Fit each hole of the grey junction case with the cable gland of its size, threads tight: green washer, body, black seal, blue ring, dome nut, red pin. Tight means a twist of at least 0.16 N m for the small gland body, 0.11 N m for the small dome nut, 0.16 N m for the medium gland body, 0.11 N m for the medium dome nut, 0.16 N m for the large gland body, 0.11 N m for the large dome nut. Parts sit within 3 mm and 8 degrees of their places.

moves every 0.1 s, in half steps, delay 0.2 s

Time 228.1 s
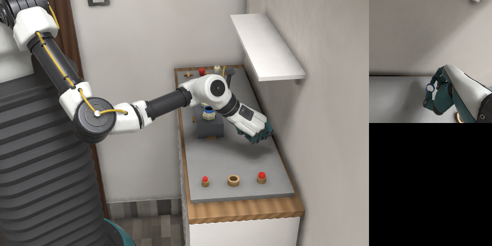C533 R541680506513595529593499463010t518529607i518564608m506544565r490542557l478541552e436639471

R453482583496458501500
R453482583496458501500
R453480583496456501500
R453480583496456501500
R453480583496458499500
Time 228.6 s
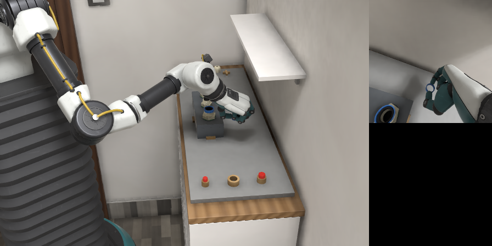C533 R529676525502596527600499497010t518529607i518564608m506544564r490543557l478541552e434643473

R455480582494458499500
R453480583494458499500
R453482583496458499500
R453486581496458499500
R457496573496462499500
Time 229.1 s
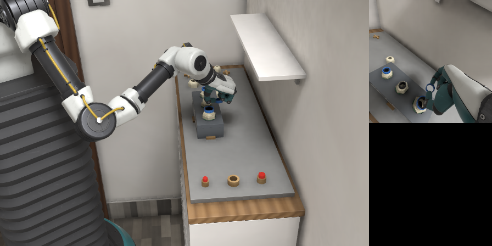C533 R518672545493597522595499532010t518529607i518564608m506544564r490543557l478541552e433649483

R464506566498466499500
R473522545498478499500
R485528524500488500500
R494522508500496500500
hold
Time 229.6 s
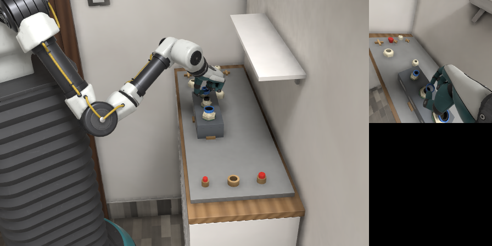C533 R510674559490598517583499556010t518529607i518564608m506544564r490543557l478541552e431655499

hold
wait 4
R499498502
hold
hold
R498498500
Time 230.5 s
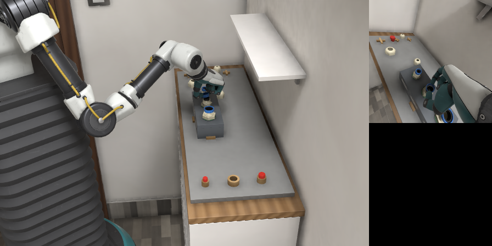C533 R509676560489598517582499557010t518529607i518564608m506544564r490543557l478541552e430656500

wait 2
R498498500
R500500500
R502502500
R501502498
R501500498505500503500
R501500498512500507500
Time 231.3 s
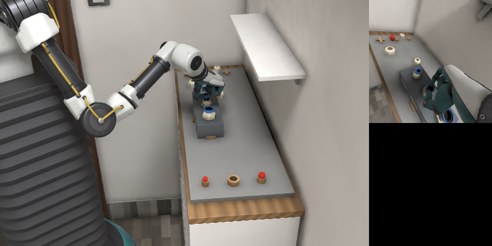C533 R510677560489598517582499557010t518529607i518564608m506544564r490543557l478541552e430656500

R501502498517500512500
R500504498522500515500
R500504498519500512500
R498506499
R496506501502500501500
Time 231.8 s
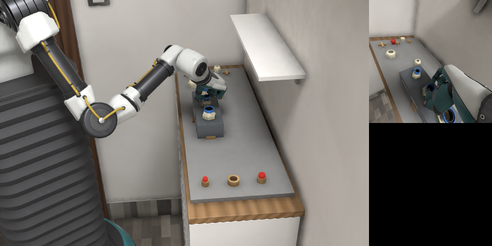C533 R510678559482595526582499557010t518529607i518564608m506544564r490543557l478541552e432654494

R497504503
hold
R498496500
hold
hold
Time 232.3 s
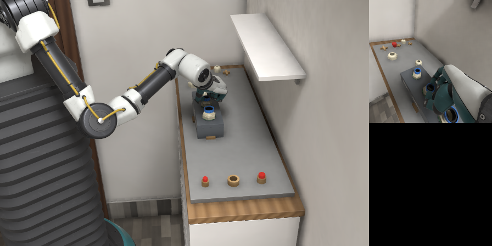C533 R510679559480593531582499557010t518529606i518564608m506544564r490543557l478541552e432653491

R499498502
hold
hold
hold
hold
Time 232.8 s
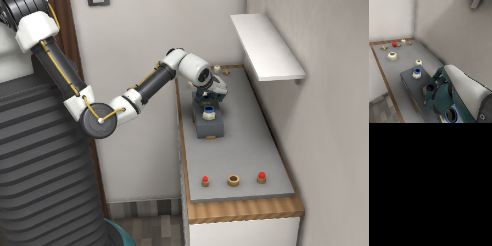C533 R510679559480593531582499557010t518529606i518564608m506544564r490543557l478541552e432653491

hold
Rt499501499i500496499
Rt500501500i500499500
Rt500498500i500502500
Rt500496500i500504500
Rt499494501i499506499m500500501r500500501l500500501
Rt499496500m500499505r500500503l500499504
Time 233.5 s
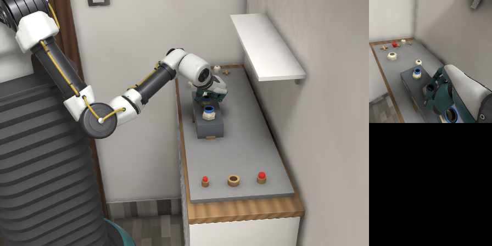C533 R510679559480593531582499557011t518528606i517565609m506544564r490543557l478541552e432653491

Rm500500506r500500504
Rm500500506r499500504l500500502
Rt500501500i500499500m500500505r500497504l500500502
Ri500499500r500498504
R498492500r500499503
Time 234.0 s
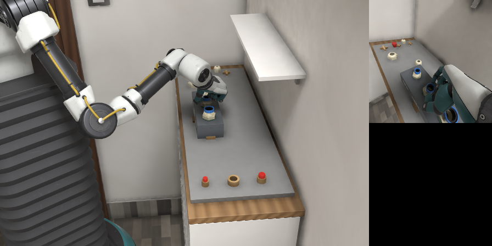C533 R510679559480593531582499557019t517523606i517571608m506544571r490542561l478540556e432653491

R498484500r500500502l501500502
R498476500
R499476502
R499480502l500499501
hold
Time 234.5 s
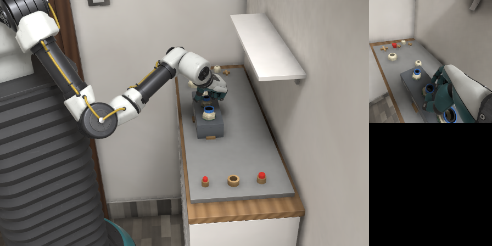C533 R510677559480593531582499557017t517524607i517570608m506543574r490540566l479540559e433652491

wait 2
Ri500501501
Rt501496506i499505508
Rt501486515i498517516
Rt500474516i498528514
Rt498470509i500527506
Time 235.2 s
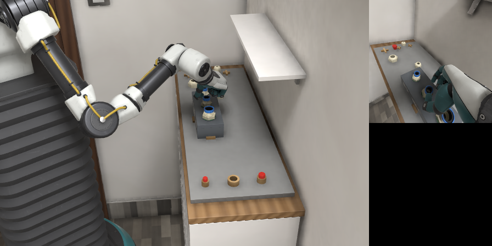C533 R510675559480593531582499557019t517523608i516572611m506543574r490540566l478539560e434652490

Rt499480502
Rt499491500i501506499
Rt499496499
hold
R496496507500498500500t499512501i499493502
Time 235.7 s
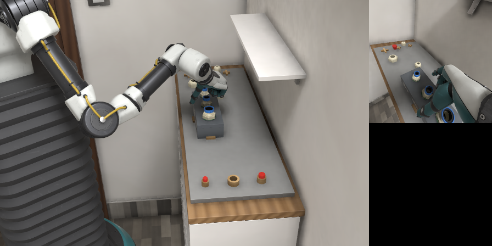C533 R510675559480593531582499557069t516490624i515605624m506543574r490540566l478539560e434652490

R493496524498490499500t500515502i500488502
R492498545495480495500t500513501i500489501
R491498568490472492500i500489500
R488500581490466490500t500508500i500490500
R486498589489462488500t500500498i500489500
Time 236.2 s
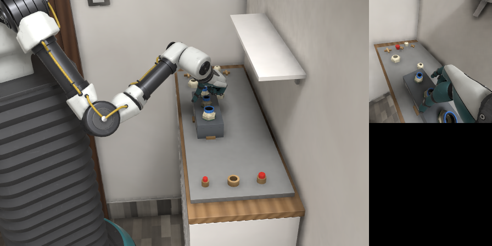C533 R510675563479594528579499562053t515501624i515594626m506543574r490540566l478539560e434653496

R484498590489460488500t500501498i500491500
R484496590489460488500t500507499i500496499
R482498590491460486500t500502500i500498500
R483498588493460485500t500501500
R481498588493460485500t500499500
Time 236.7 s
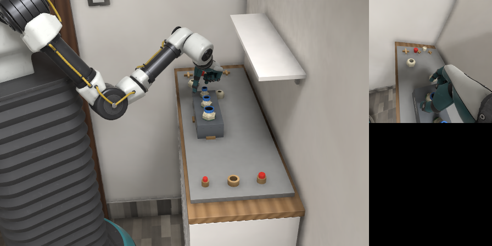C533 R507676583481597513556500583038t515508624i515580625m506543574r490540566l478539560e436654523

R483498588494460485500t500505500i500496500r500500499l501500499
R483498588494462485500i500499500r500500501l501500500
R483500586496462484500t500502500i500498500r500500501
R482504584498462484500t500502500i500502500
R483518576499466486500
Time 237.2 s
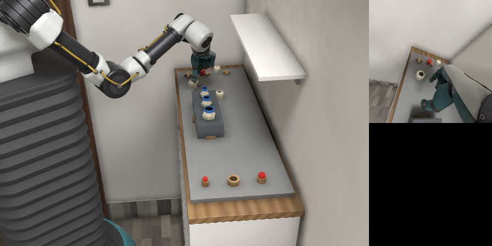C533 R504677604490599503525500597032t515513624i515577626m506543574r490540566l479539559e436648545

R486528563499472488500
R491536539500482492500
R495534515
R497520503
hold
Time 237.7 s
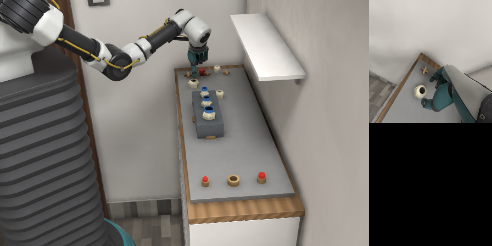C533 R501682620500600500499500600032t515514624i515579626m506543574r490540567l479539560e436640557

R498498500
hold
hold
R496510501500498500500
R496528499500494500500
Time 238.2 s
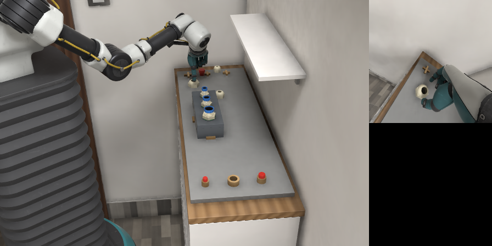C533 R501685621501600500499500600032t515514624i515579626m506543574r490540567l479539560e436640557

R496540499500492500500
R498538500
R498526500
hold
hold
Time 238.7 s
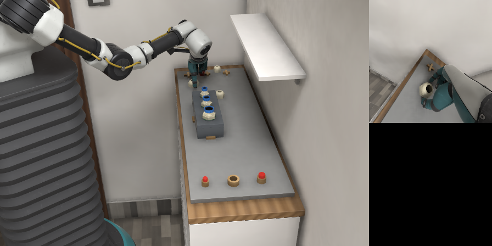C533 R501693621500600500495500600032t515515624i515579626m506543574r490540567l479539560e437640557

Rt500502500i500497500
Rt500505500i500495500
Ri500495500
Rt500505500i500494500
Rt500504500i500494500
Rt500504500i500494500
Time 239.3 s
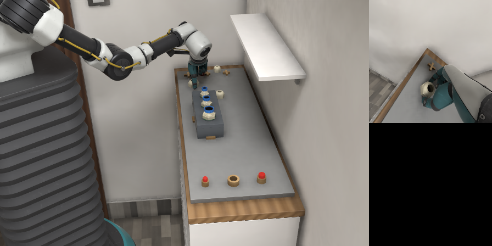C533 R501694621500600500495500600026t515518625i515575626m506543574r490540567l479539560e437640557

Rt500502499i500497499r500500499
Rt500510498i501490498m500500499r500500498l500501499
Rt501517496i502483495m500500497r500500497l500500497
Rt501520495i502480494r500500497
Rt502521495i503480494m500500497r500500497l501500497
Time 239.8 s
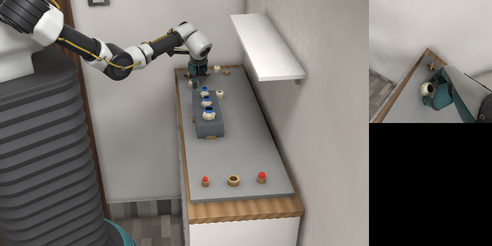C533 R501694621500600500495500600021t515521624i515570625m506544573r490540565l479539559e437640557

Rm500500497r500500497
R496494501m500500497r500500497l501501498
R498478499m500500497r500500497l500500498
R497458495
R499434480500502500500m500500497r500501497l500500498
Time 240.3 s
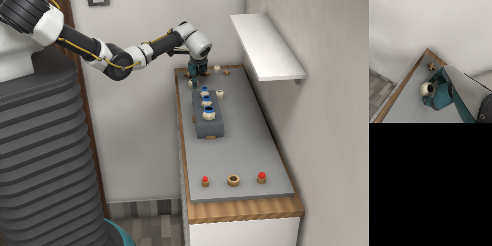C533 R501693621500600500495500600020t515521624i516570625m507544568r491540561l479540555e437640557

R503418458499504502500
R509414432499504504500m500500497l500501498
R511422415499504506500m500501498r499501499
R513432405500506508500
R514436400500506508500
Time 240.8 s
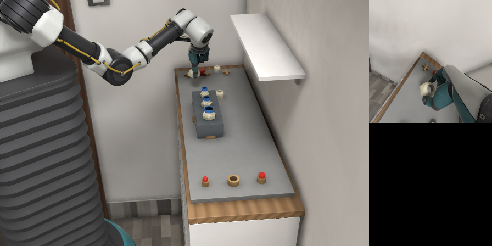C533 R502677611499600500497500600020t515521624i516570625m507544564r491541557l479540552e437643553

R513444396500506508500r500501499l500501499
R514450392498506509500
R514462390498506511500
R515472388500506510500
R515490386500508510500
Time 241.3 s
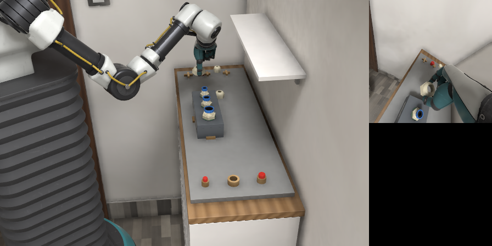C533 R506664587493600500503500600020t515521624i516570625m507545563r490542556l478541551e444646534

R516502383500508508500
R515514386500508508500
R517520387502506508500
R515522396502506508500
R514522409501506506500
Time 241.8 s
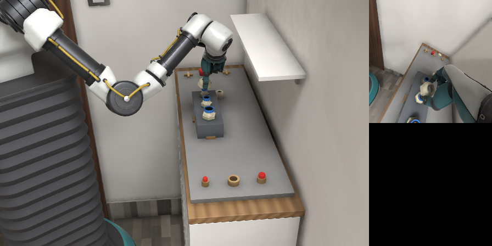C533 R510664559486599501509500600020t515521624i516570625m507545563r490542556l478541551e450643505

R507522433499504506500
R504522456
R501516479500502502500
hold
R498500500
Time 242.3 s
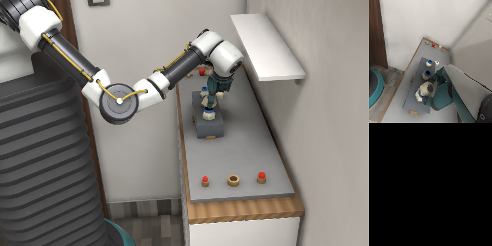C533 R513670541481598502512500599020t515521624i516570625m507545563r490542556l478541551e450637486

hold
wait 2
R499502502
R501506504
R501506504
R499502502
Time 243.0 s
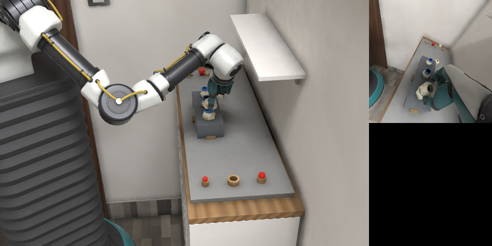C533 R513671541481598503513500599020t515521624i516570625m507545563r490542556l478541551e449637485

R494500501t503521495i502481495r500501500
R492498500500500498500
R490498500498500490500
R488498503498500484500
R488502503497500478500
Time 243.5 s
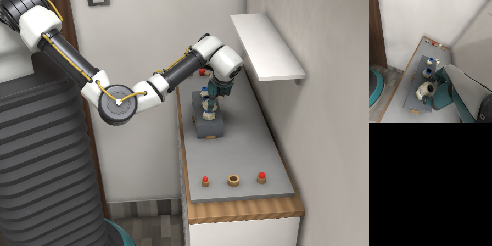C533 R513672541482598503513500599020t516522624i515570625m507545563r490543556l478541551e449638486

R490502502497500478500
R492506500497500480500
R496506499499500486500
R498508500500500492500
R498510500
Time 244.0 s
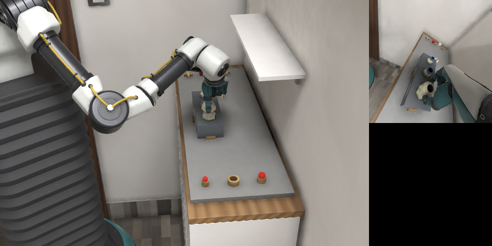C533 R511674541498600500513500599020t516522624i515570625m507545563r490543556l478541551e444640480

R499510502
R499510502
hold
R499496502
hold
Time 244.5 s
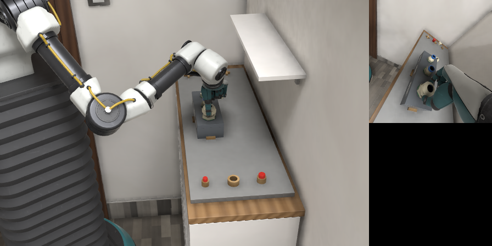C533 R512676541501600500513499599020t517522624i515570625m507545563r490543556l478541551e442641479

hold
hold
Rt500520495
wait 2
R496498501500512500500t500519496i502482495
R494498499500528500500t500518496
R494500499500558500500i502483496
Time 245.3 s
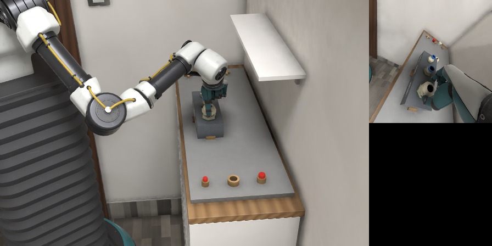C533 R512676541501600500513500599020t516522624i515570625m507545563r490543556l478541551e442641479

R496500499500584500500t502516496i502484496
R496500501500604500500t502515497i502485496
R496500501500612500500t502514497i502485496
R496500501500614500500t502513498i502486497
R499498502500616500500t503514497i503485496
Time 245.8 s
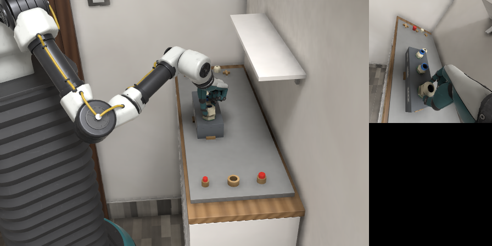C533 R511676541501600500560499580020t514522624i514570625m507545563r490543556l478541551e434645476

R499498502500618500500t503515497i503483496
R499500502498622500500
R497500503498624500500t503517496i502483495
R497498503498626500500t502517496
R497498503498610500500t501511498i501488498
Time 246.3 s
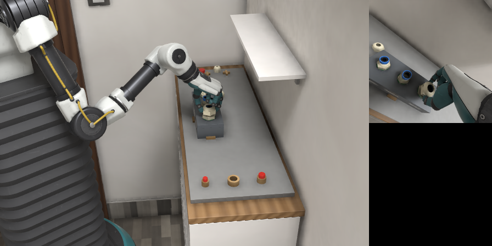C533 R511676540501600501600499497020t515522624i515570625m507545563r490543556l478541551e422661505

R497494503498556500500t500502500i500497500
R499494502498492500500t500498500i500501500
R498494500498432500500t501496500i501503500
R498494500498396500500t501493500i501506500m500500501r500500501l500500501
R496496499498382500500t501494500i501507500m500499505r500497503l501498503
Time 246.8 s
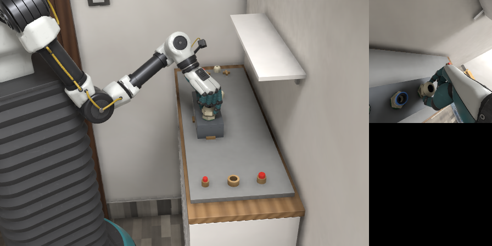C533 R511676541501600500579500439022t514521624i515572626m507545563r490543556l478541551e424660524

R496496501500378500500t500497500i500504500m500500506r500498506l500499504
R496496501500380500500m500500506r500500505l501498504
R497496503500384500500t500501500m500500506r500500503l500499505
R497496503500384500500r500500502
R499496502502386501500t500503500i500498500m500500503r500499504l500500504
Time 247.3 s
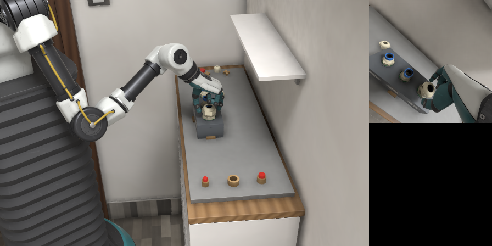C533 R511676541500600499596500526032t515514624i515579626m507544569r490541561l478540555e425658495

R499496502502386501500t500505500i500495500
R500494502502388501500i500495500
R499494502502414500500t500504500i500495500
R500494502502464500500t500504500i500495500
R498498500502522500500t500504500
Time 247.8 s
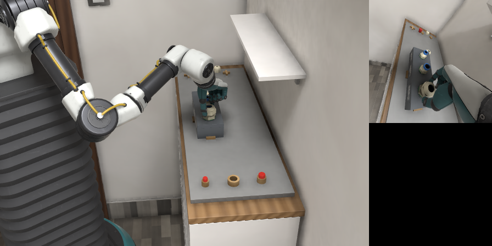C533 R511676541501600499535501594025t515519624i515575626m507544574r490540566l479539560e438642476

R498498500500570500500t500501500
R496498499500598500500t500508498i500491498m500500499r500500498l500500498
R496498501502610500500t501514497i501484496m500500497r500500497l501500497
R499498502502612500500t502516496i502482495
R499496502500616500500t502516497i503480495m500500497r500500497l501501497
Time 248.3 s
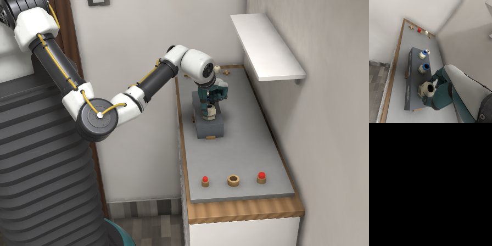C533 R511676541501600499553500585021t515521624i515572626m507544574r490540566l478539560e435644476

R499496502500616500500m500500497r500500497
R499496502500618500500m500500497l500500498
R499496502498624500500t502517496i502482495m500500497r500500497l500500498
R497496503498626500500
R497496503498624500500t501515497i501485496m500500497l500500498
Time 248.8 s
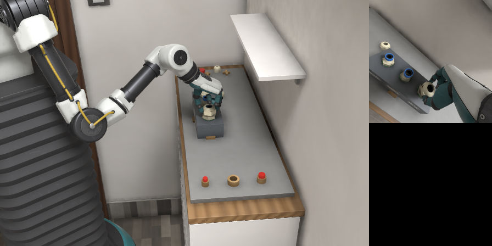C533 R511676541501600501600499507020t515522624i516570625m507544569r491540561l479540555e423660501

R497496503498584500500t501507499i501493499m500500499l501500500
R497496503498526500500t500499500i501500500m500500502r500500501l500500501
R498496500498458500500t501497500i501502500m500500502
R498496500498410500500t501495500i501504500
R498496500498384499500t500493500i500507500m500500503r500500502l500500502
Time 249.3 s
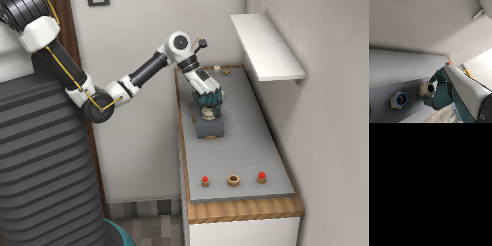C533 R511676541501600501577500436021t514521624i515572626m507544566r491540559l479540554e424660525

R496496501500378498500t500495500i500505500m500500504r500501503l500499504
R496496501500380500500t500498500i499503500m500500505r500500504
R497498503500382500500r499500503
R497496503500384500500t500501500l501500502
R497496503500384502500m499500501r500500502
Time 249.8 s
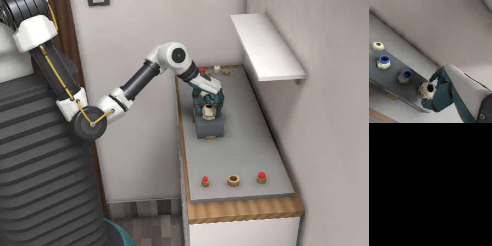C533 R511676540501600500599499517032t515514624i516578626m507544572r491541563l478539558e423659498

R499496502500386502500t500505500i500494500r500500502
R500496502502388501500t500505500m500500501
R500496502502396500500t500505500i500498500
R499494502t500504500i500501500
R499496502502492501500t500504500
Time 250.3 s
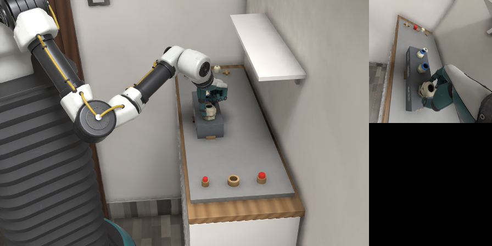C533 R511676541501600499544501590026t515518624i515576626m506544574r490540566l479539560e437643476

R498496500500550502500t500499500i500497500
R496496501500586500500t500504499i500492499m500500499r500500499l500500499
R495496503502606500500t501510498i501487498m500500497r500500497l500500498
R497498503502612500500t501517496i502482496l501500497
R499498502502614500500m500500497r500500497
